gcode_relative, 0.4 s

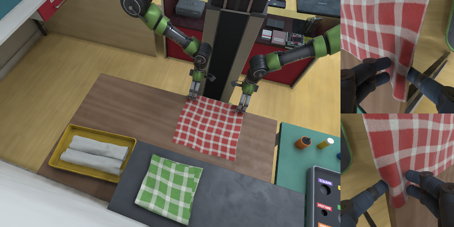R 170 -98 15, 63 -3 -78, 78 -3 63, 23, tips 0 -20 145, 12 19 147, -12 20 147. L 180 146 15, 62 -3 -78, -78 4 -63, 17, tips 0 17 144, 12 -16 145, -12 -17 145. Base. Camera 762 -21 902, -45 -16 -88, -29 96 -2

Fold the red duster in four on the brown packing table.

T1 G91 G1 X-2.9 Y0.2 Z2.9 A0.0 B0.0 C0.0 S7.7
T1 M100 (thumb) 0.0 5.5 -0.2
T1 M100 (index) 0.0 -6.9 -0.3
T1 M100 (middle) 0.0 -5.3 -0.3
T2 G91 G1 X-3.0 Y1.0 Z3.3 A0.0 B0.0 C0.0 S13.4
T2 M100 (thumb) 0.0 0.0 0.9
T2 M100 (index) 0.0 1.3 0.8
T2 M100 (middle) 0.0 0.4 1.4
